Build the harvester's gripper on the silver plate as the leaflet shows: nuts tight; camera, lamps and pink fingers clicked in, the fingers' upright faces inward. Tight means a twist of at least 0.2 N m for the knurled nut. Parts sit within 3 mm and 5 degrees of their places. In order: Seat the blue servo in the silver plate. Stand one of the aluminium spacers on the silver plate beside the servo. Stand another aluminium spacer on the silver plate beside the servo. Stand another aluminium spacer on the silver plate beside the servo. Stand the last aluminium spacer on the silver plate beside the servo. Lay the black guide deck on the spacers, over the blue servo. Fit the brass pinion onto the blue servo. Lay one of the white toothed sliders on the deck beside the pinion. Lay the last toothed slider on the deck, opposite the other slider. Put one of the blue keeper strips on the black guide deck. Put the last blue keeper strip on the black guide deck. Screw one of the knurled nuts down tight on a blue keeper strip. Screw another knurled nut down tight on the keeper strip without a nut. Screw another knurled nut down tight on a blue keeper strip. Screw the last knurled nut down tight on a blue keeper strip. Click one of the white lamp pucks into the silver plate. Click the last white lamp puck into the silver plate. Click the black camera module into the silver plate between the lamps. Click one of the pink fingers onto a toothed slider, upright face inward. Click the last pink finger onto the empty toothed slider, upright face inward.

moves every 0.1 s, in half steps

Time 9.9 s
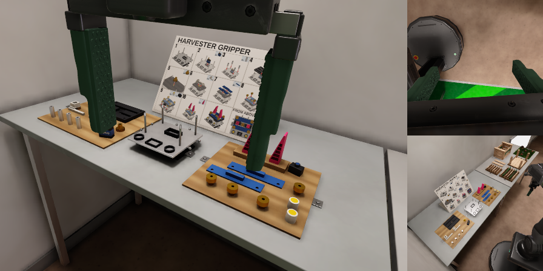C529 R499527292500600500595500469110e412437295

R498498501
B504500500
B516498500
B531497500
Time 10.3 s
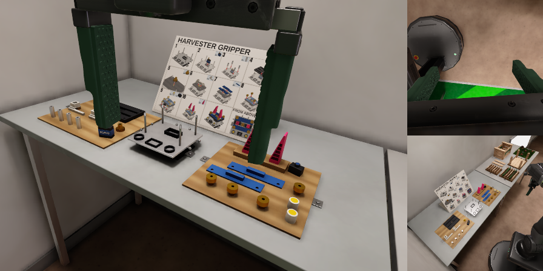C529 R501526295500600501595500469110e413437298

B545496500
B553495500
B557494500
B555494501
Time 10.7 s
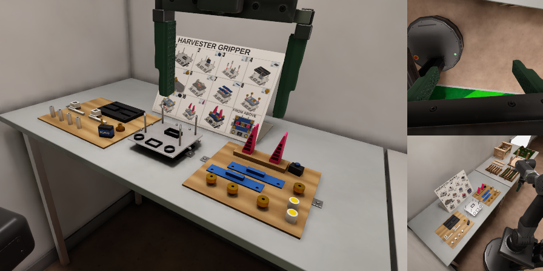C529 R510527317500600500595500469110e422437317

B548495501
B536497500
B521498500
R495498494
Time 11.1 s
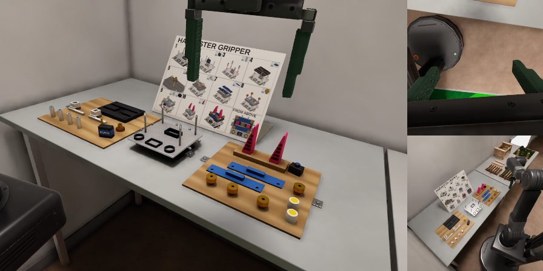C529 R516527330500600500595500469110e428437332

hold
hold
hold
hold
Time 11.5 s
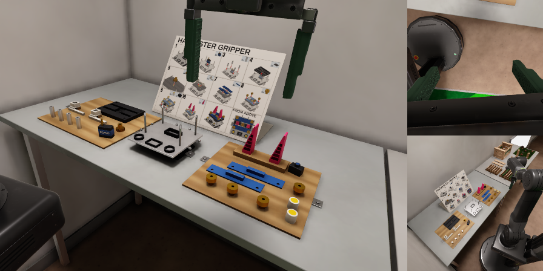C529 R515527329500600500595500469110e428437332

hold
hold
R485500514500496500500
R472502531500492500460
R455512551500482500460
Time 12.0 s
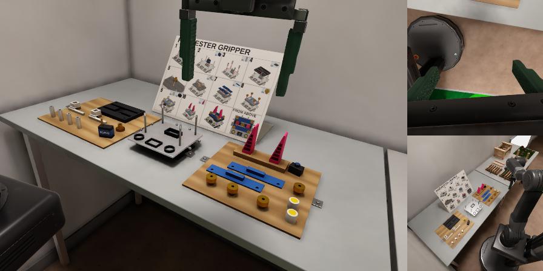C529 R513527332500600500596500472110e426436333

R445524565500472500460
R436534573500464500500
R432540578500460500460
R432544580500458500462
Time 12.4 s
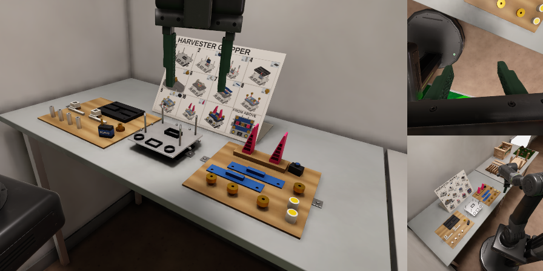C529 R500534347500600499600500497058e418435334

R432546580502458501500
R431546577502456501500
R431548577502456501500
R432548580502456501500
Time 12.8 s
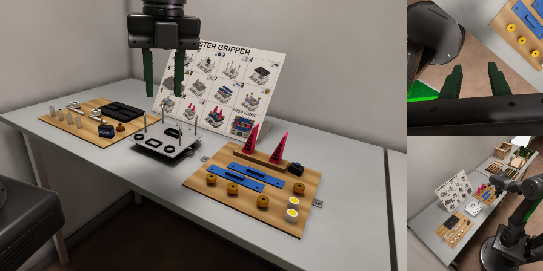C529 R486544364500600500596500529038e414435336

R434548580500456500500
R434550578500456500500
R434550578502456501500
R435552576502456501500
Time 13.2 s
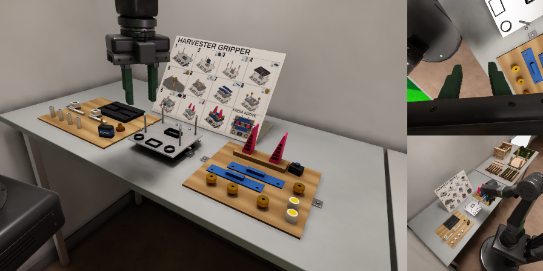C529 R472555381501600499581500558038e415435342

R433552576502456501500
R434552578502456501500
R434552578501456502500
R435554576501456502500
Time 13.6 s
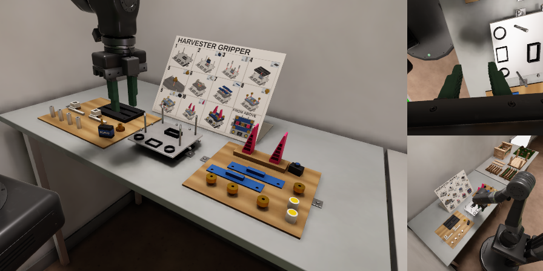C529 R458566397500600499558500581038e416438354

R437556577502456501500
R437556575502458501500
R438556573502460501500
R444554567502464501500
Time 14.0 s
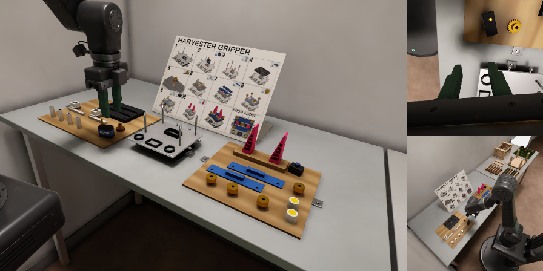C529 R444579413501600500530500595038e415443371

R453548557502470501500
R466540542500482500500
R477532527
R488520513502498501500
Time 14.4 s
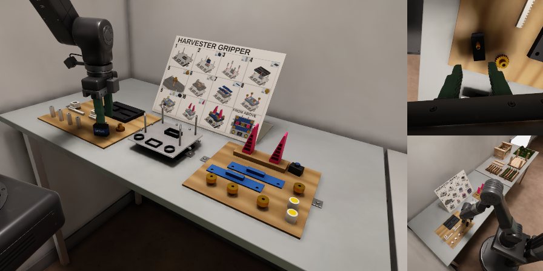C529 R436588423501600499516501599038e412449383

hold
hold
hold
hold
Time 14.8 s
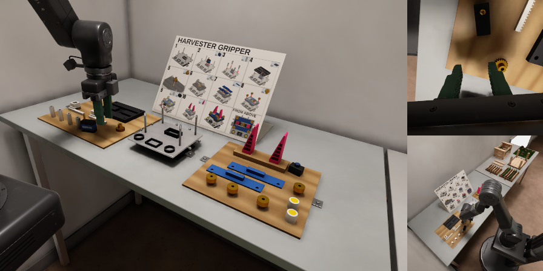C529 R436589424501600500515500599038e412450384

hold
R501498498
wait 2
R484490504
R465484510500498500500
R446488519500496500500
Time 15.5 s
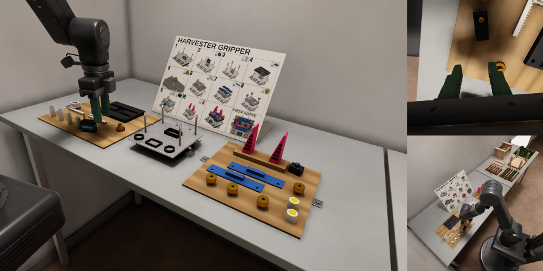C529 R432587425501600500515500599038e410449383

R436496524500496500500
R443506522499496502500
R459512517
R479510508
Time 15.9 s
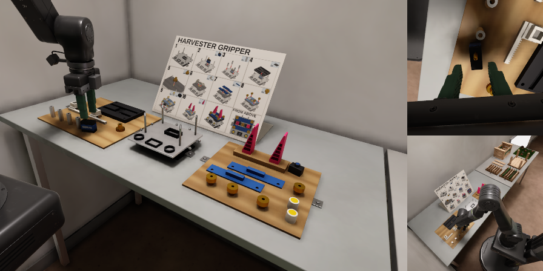C529 R421588430500600500512500599038e404450385

hold
hold
hold
R501516496
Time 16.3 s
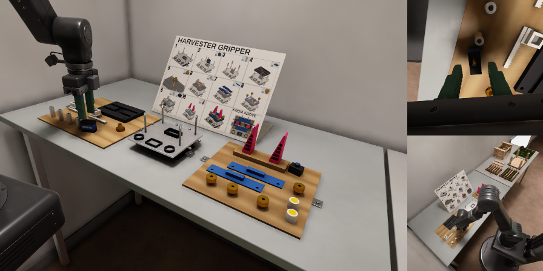C529 R420588430500600500512500599038e403450386

R501530496
R501532498
R501526498
R501522498
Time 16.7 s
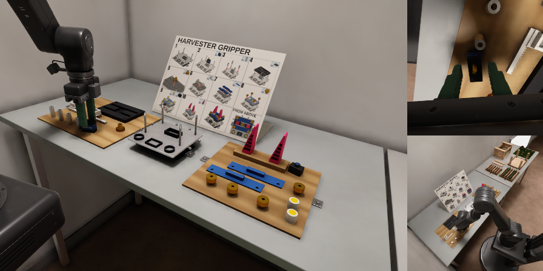C529 R420595430500600500512500599038e404454391

R501516498
R501510498
R501504498
R501502498
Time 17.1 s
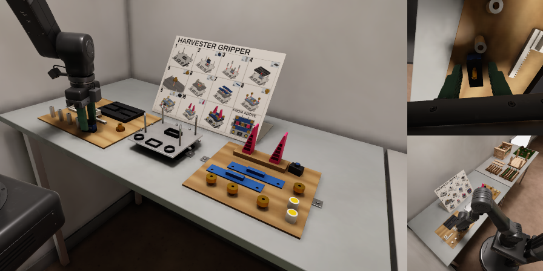C529 R420598430500600500512500599038e404455394

hold
R501498498501500498462
hold
hold
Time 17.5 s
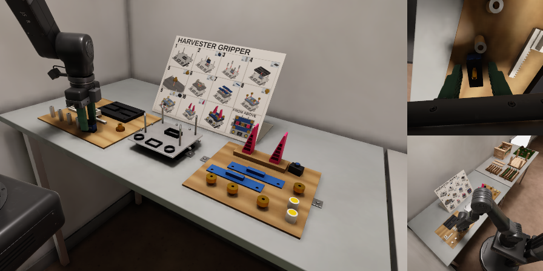C529 R420598430501600500512500599038e403456394

hold
hold
hold
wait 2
R501480498
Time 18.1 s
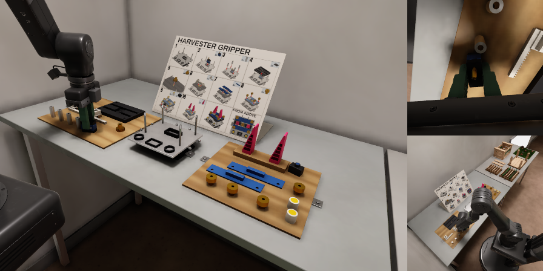C529 R420597430501600500512500599020e403456394

R505456497500502500500
R523436494500506500500
R543426490500510500500
R567426487500514500500
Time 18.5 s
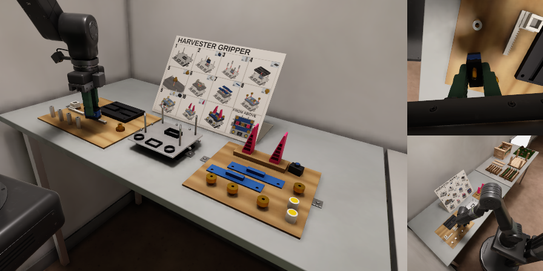C529 R427584429500600500517500598020e406449383

R584432486500516500500
R594444485500516500500
R599454482500518500500
R604464481500518500500
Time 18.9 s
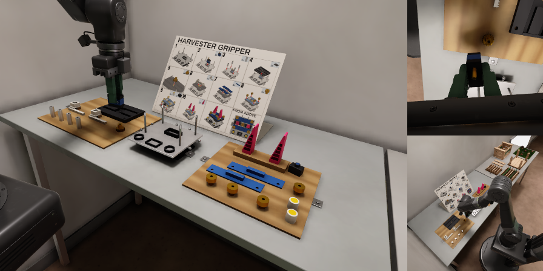C529 R447572426500600500530500595020e414444374

R608472481499516498500
R610484481499516498500
R610496481499518498500
R608514483501516498500
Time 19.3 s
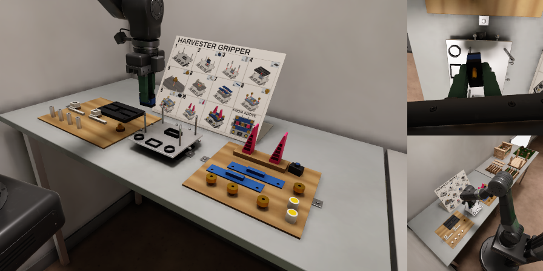C529 R471570422500600500542500591020e425446373

R599532484500516500500
R577550486500514500500
R553562489501512498500
R527558494501508498500
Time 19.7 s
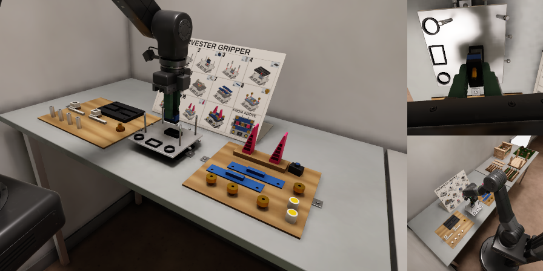C529 R486581419500600500550500586020e437452379

R511546497
R502526499
hold
hold
hold
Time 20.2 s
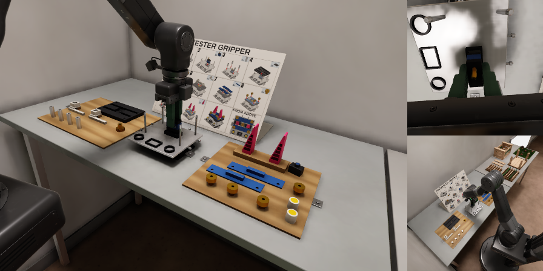C529 R487586419500600500551500586020e441456382

hold
hold
R496498499
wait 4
R498502499
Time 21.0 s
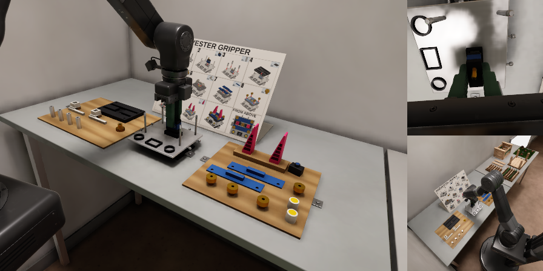C529 R487586419500600500551500586020e441456382

R498504499
R498508499
R499510498
R499510498
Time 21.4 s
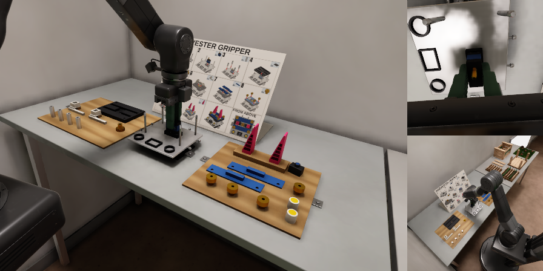C529 R487587419500600500551500586020e441456383

R499514498
R498498499500500500500
R498498499
R498498499499500498500
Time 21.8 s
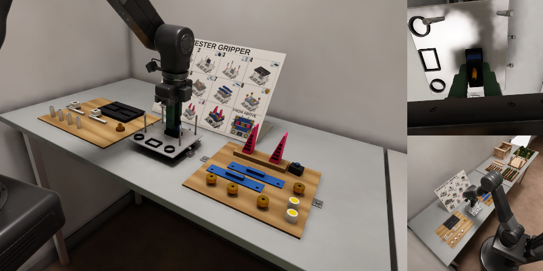C529 R487587419500600500551500586020e441457383

R499498498
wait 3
R499498498
R499500498
R501500496
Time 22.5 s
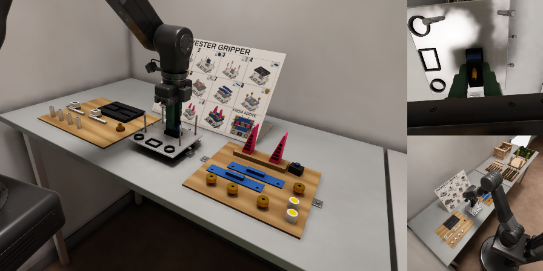C529 R487587419500600500551500586020e441456383

hold
hold
R499500498
hold
R498500499
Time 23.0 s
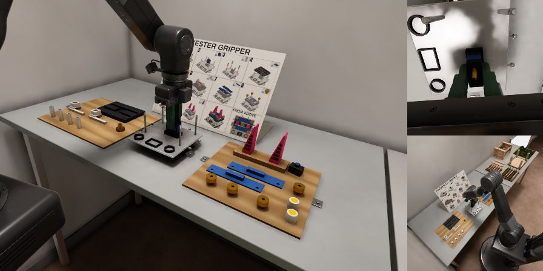C529 R487588419500600500551500586020e441457383

R496502499
R496508499
R498510499
R498510499
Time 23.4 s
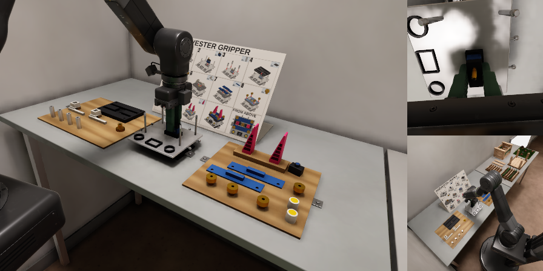C529 R487590419500600500551500586020e442457384

hold
hold
hold
R499500498500500500511
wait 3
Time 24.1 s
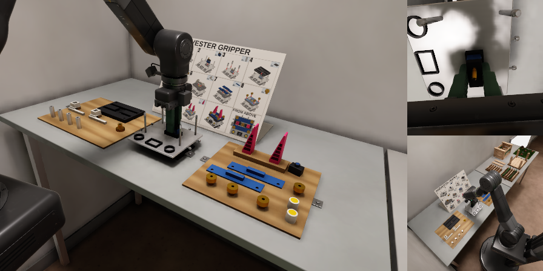C529 R487590419500600500551500586025e442458384

hold
R498498499
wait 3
R498480499
R496460499
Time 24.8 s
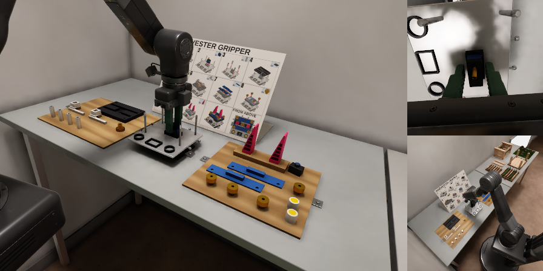C529 R487589419500600500551500586031e442457384

R489444501
R476438503
R452444508
R425456513
